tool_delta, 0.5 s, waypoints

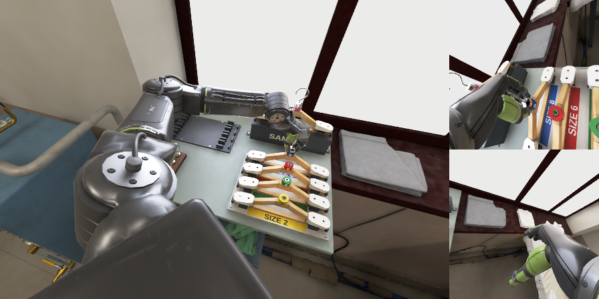R 517 242 154, 0 100 0, 81 0 59, 96, tips 15 -12 123, 21 106 124, 4 106 125, -13 107 122, -28 104 102. L 239 517 475, -1 100 0, -91 -1 -42, 15, tips 14 -31 124, 25 -62 125, 6 -61 124, -9 -40 60, -21 -40 54. Base. Head 54 48. Camera 642, 0 74 67, 100 0 0

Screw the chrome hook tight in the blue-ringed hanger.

R500500500 L499498501500500581485t503478491i497514495m500509496r500499497l500500497 B500500500
